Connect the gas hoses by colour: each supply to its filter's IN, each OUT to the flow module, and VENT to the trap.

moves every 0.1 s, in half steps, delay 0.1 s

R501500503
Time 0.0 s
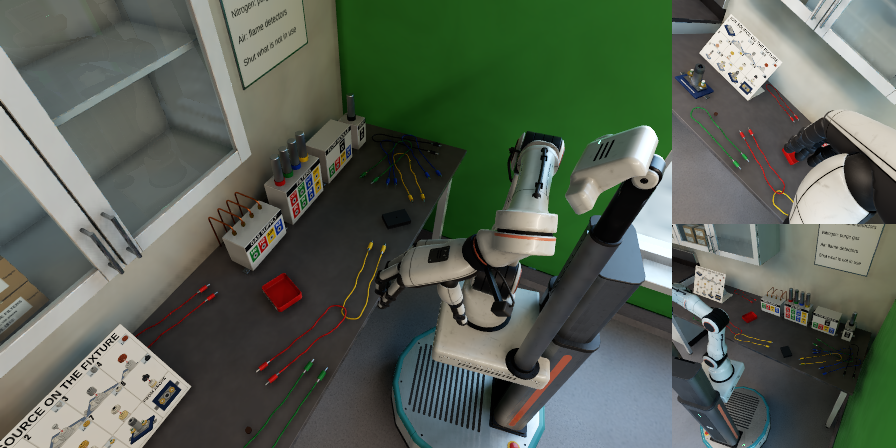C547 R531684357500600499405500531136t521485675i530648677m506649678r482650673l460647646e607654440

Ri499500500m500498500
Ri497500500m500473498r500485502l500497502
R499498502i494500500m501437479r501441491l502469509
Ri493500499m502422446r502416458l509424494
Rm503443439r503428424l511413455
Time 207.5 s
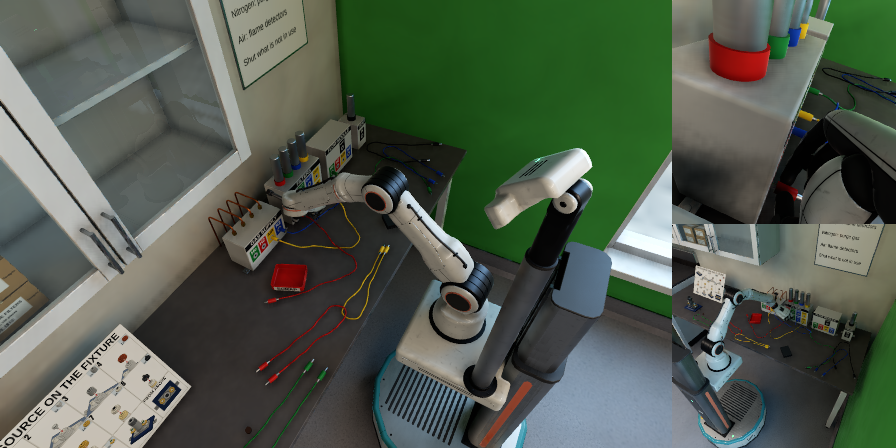C547 R440793534470594517550500587001t522551654i525582657m509564588r486561579l468559572e519679442

R529506482t501495501i500505500m500498506r500498505l501498505
R528500484t501495501i499505499m500497510l501498504
R518500489t501498501i499503499m500498512r500498510l501497508
R506498497m499500509r500498507l501499504
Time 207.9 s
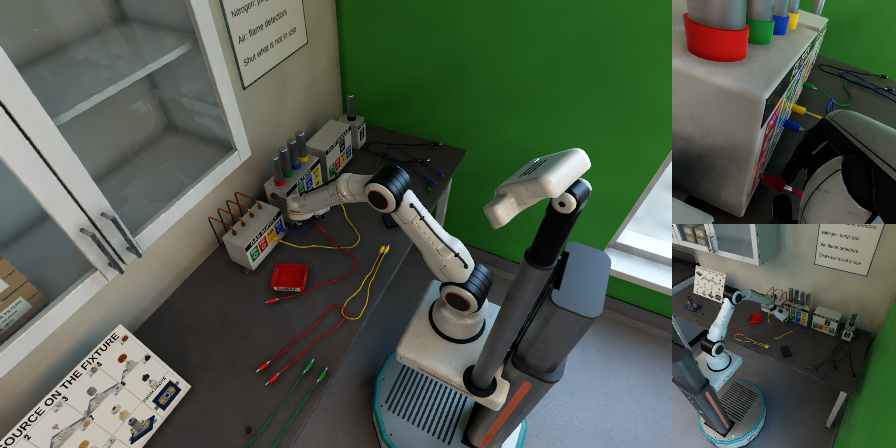C547 R445795531470594517550500587008t524545654i525588657m509561596r486559584l469557576e521676441

Ri500499500m499501507r500500505
Rm500500503r500500503l501500502
Rm500500503r500500503
Rl500500502
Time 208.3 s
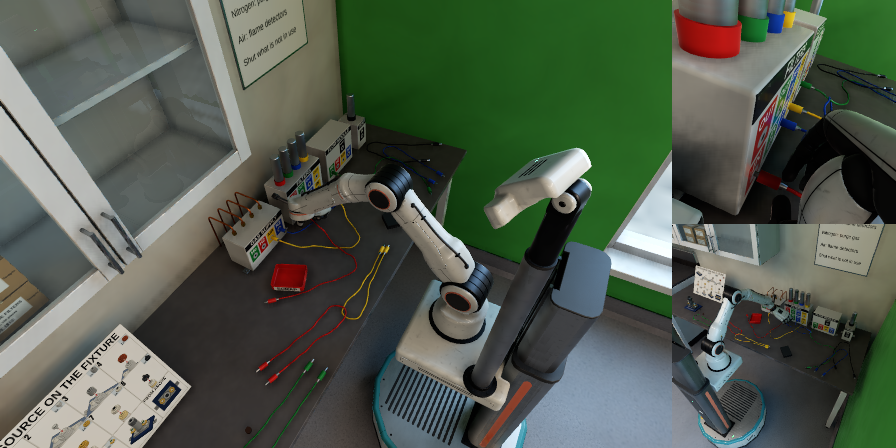C547 R445795530470594517550500587007t524546655i525588657m509561604r486558591l469556580e521676441

Rt500505500i500495500r500499503l501499504
hold
Ri501495500
Rt500503500i501495500
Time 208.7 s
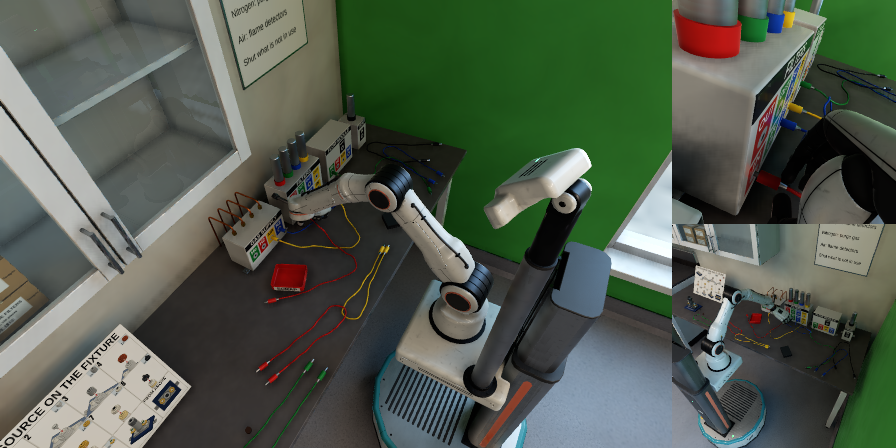C547 R445795530470594517550500587001t524550655i525584657m509561605r486557594l470555584e521676441

Ri501495500
Rt500503500i500495500
Rt500503500i500495500
Rt500504500i500494500
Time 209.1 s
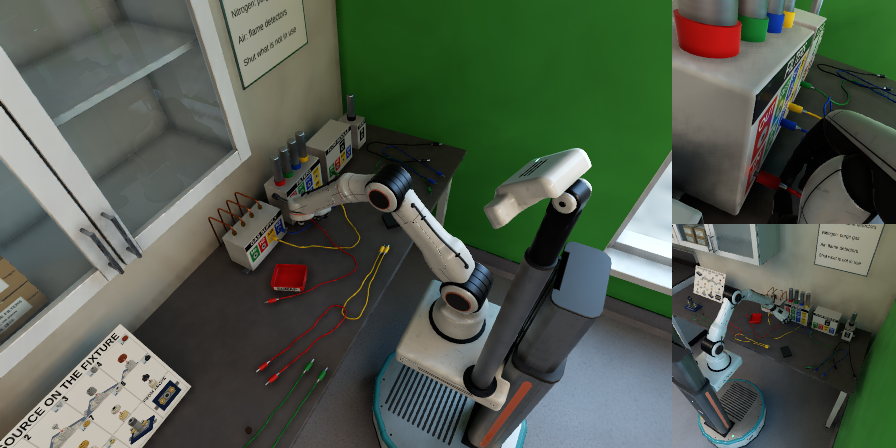C547 R445795530470594517550500587000t524553655i526579657m509561605r486557594l470555585e521676441

Rt501505497i501494496r500500499l500501499
Rt503519490i504481488m500501497r500500496l500501497
Rt505531480i507471478m500500495l501500496
Rt506533478i508468476r500500496l501501496
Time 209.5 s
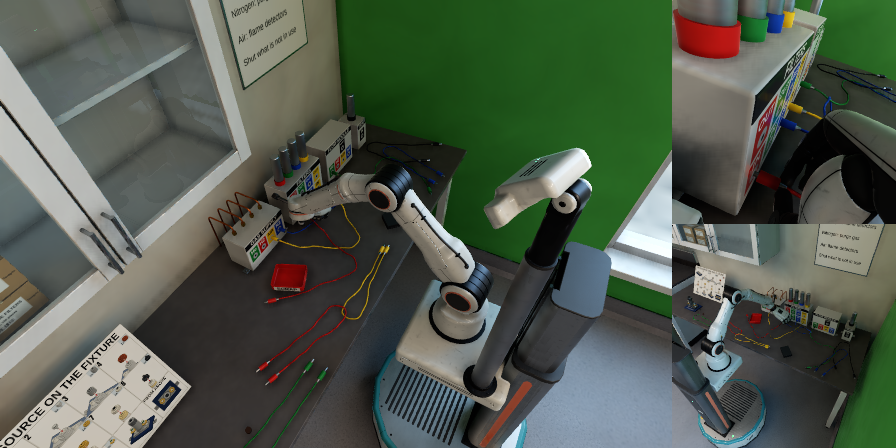C547 R445795530470594517550500587000t525555654i526577656m509562603r486557592l470556583e521676441

R497496501t505532480m500500495r500500496l501501496
R490492501i507469478m500500496r500500496l501501496
R483490502i507470479m500500496r500500496
R476492502m500500496r500501496l500501497
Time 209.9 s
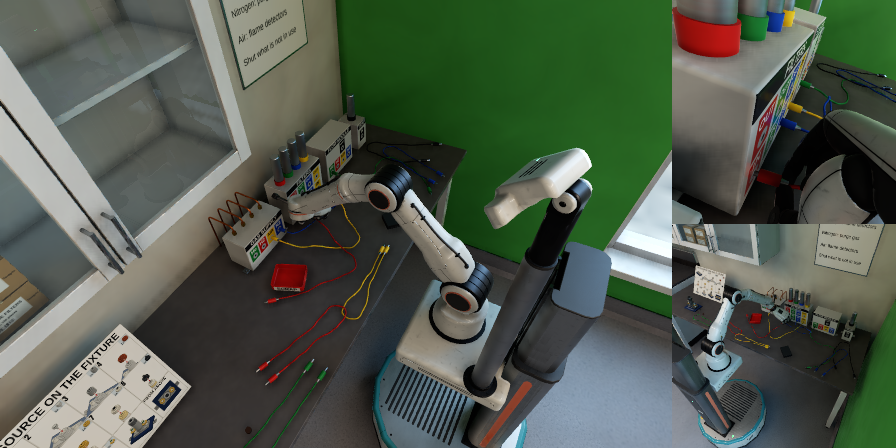C547 R445795531471594517551500586000t526558652i527576655m509562598r486557588l470557578e521676441

R470492504t505529482m500500496r500501496l500501497
R468486505t506528481i507471479m500500496r499501496l500501497
R472482505i507470478m500501496r499501497l500501497
Rt506529480r499501497
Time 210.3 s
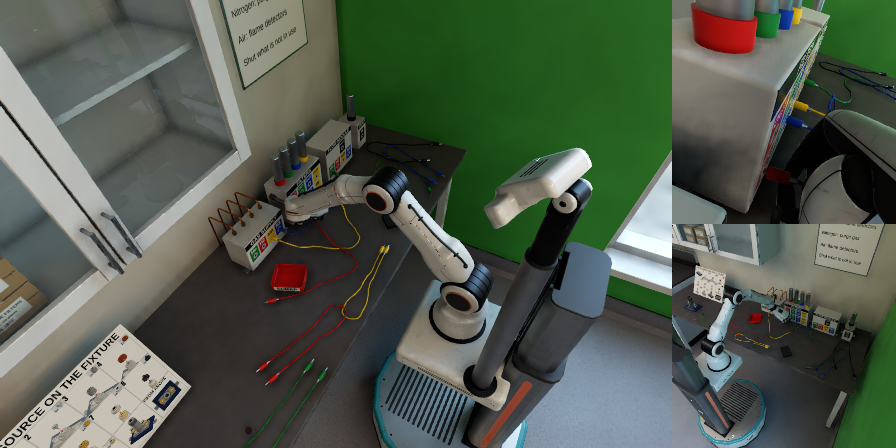C547 R441796531471594517551501586000t524561653i527573655m509562592r486558582l470558574e519679442

Ri507470477m500502498r500502498l500501499
Rt507530479l500501499
Ri507469476r500502499
R493480501t507529480i507470477
R498482496t505517488i504481486m500498504r500499502l501498503
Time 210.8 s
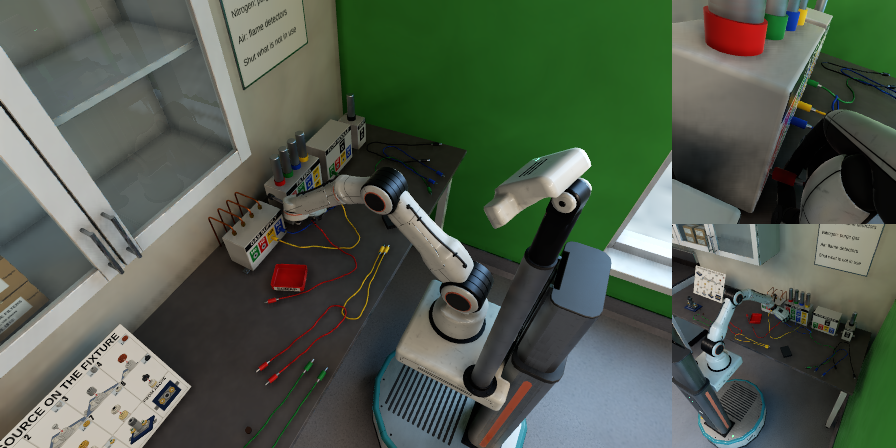C547 R441796531470594516551501586000t523561653i527574656m509564590r486560580l469560572e519679442

R507482495t502498498i500501496m500499505r500499505l501498504
R519484495t501486502i498512500m500496511r500499509l501498508
R527488497t501486502i498512500m499499513r500499507l500498506
R522492501i499510500m499500512
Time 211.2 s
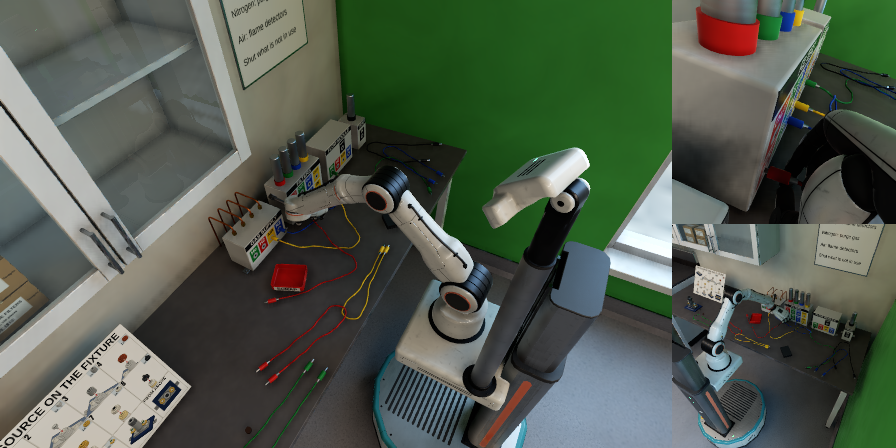C547 R443795530470594517550500587000t524554653i526582657m509561598r486559587l469557578e520678441

R513500501r500500503l500500502
Ri500500499m500501502r500500503l501500502
Ri500498500l501500502
Ri500498500m500500499r500500503l501500502
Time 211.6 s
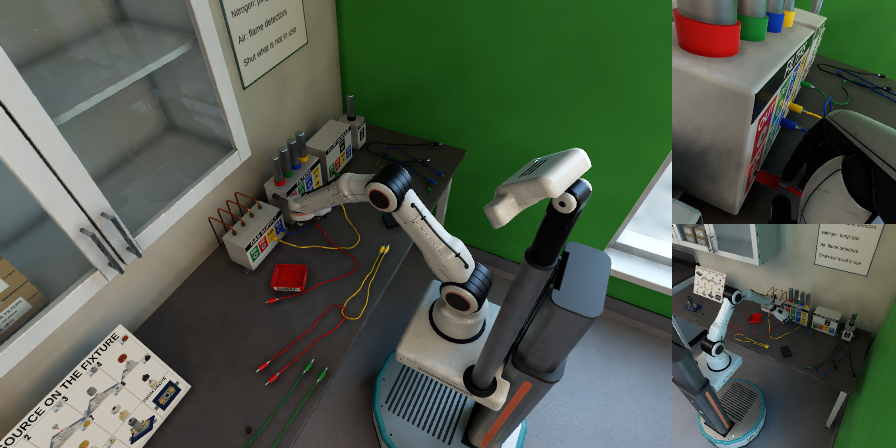C547 R445795530470594517550500587008t524546655i525588657m509562606r486558591l470556582e521676441

Rr500499502l500500502
Rt500504500i500496500
Rt500505500i500495500l500499501
Ri500494500
Rt500503500i501494500
Rt500503500i501494500
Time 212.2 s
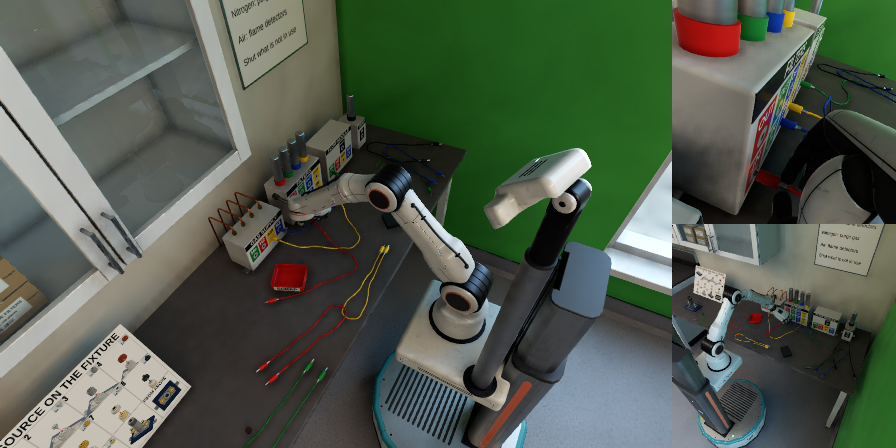C547 R445795530470594517550500587000t524551655i525583657m509562605r486557594l469555584e521676441

Ri501494500
Rt500504499i500494499
Rt500504499i500495499
R500498500t500504500
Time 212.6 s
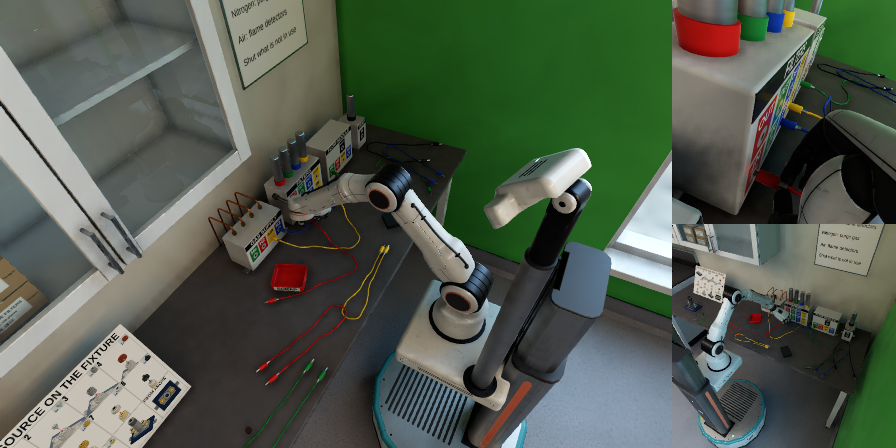C547 R445795530470594517550500587000t524553655i526577657m509562605r486557593l469555584e521676441

R492496502t500500499
R486496504t502510494i503488493m500500497r500500498l501501498
R482496504t503518490i504481488m500500495r500500496l501501496
R479494504t504524486i505475482r500500496
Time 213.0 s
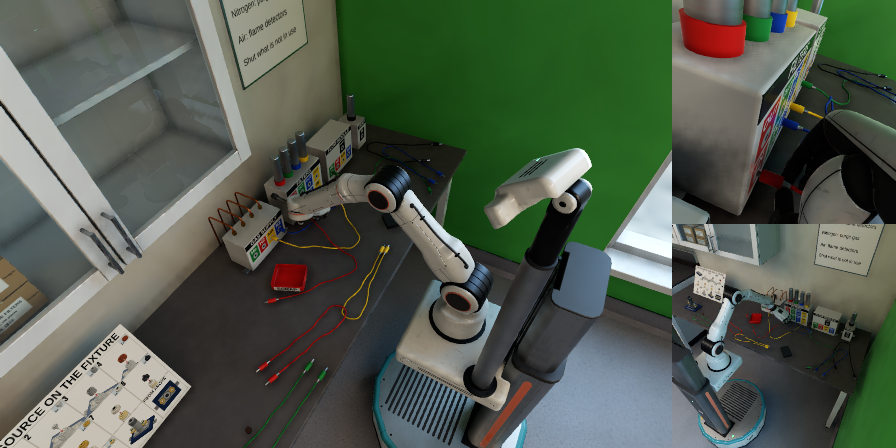C547 R444795531471594517551500586000t523557653i528574657m509561603r486557592l470556583e520678441

R475490504t506525485i505474481m500500496r500500496l501501496
R475486504t508529482i506472479m500500496r500500496l501501497
Rt508531480i507471477m500500496r500500496l501501497
Ri507470476m500500496r499501496l500501497
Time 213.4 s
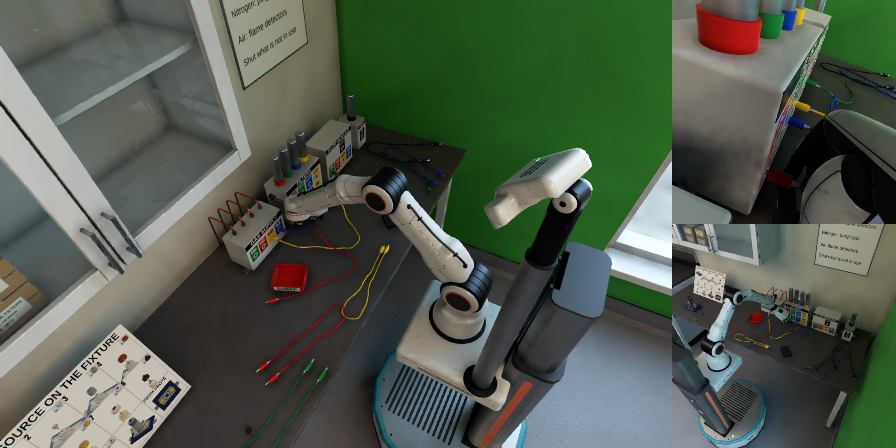C547 R441796531471594517551500586000t521559653i527571656m509562597r486557587l470557578e519679442

R488486500t509532479i507470475m500500496r499501496l500501497
Rm500500496r500501496l500501497
Rm500500497
R498484495t508523485i505477482m500500501r500500501l501499500
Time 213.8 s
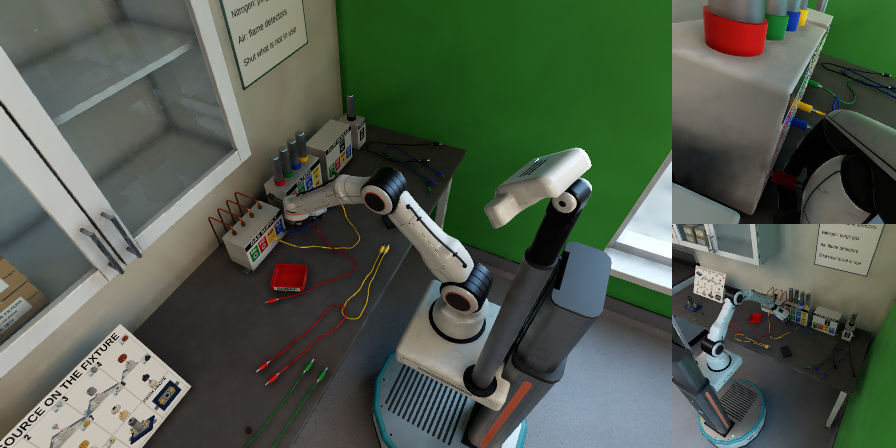C547 R441796532470594517550501586000t520560654i527572656m509563593r486558583l470558575e518679442

R507484492t505504495i501496494m500497505r499500505l501498506
R516486493t504489501i498512499m500496509r499502508l500498505
R526488494t504486502i498514500m500499511r500500509l500498508
R525490496t502488502i498512500m500502510
